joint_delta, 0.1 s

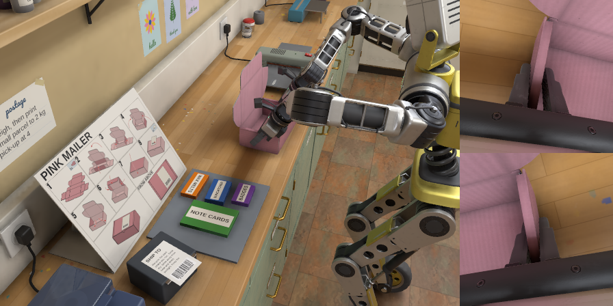R joints 100 27 -114 108 -125 67 -85, 510 -80 28, 57 -1 -82, -1 -100 0, 9. L joints 110 32 -126 113 -124 56 -84, 511 126 34, 58 -2 -81, -1 -100 2, 17. Torso joints 371. Base. Camera 132 1244 862, 31 -74 -60, -92 -39 0

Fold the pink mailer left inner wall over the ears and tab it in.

R501501500501499499498498 L499491497491511508493492 B500500500
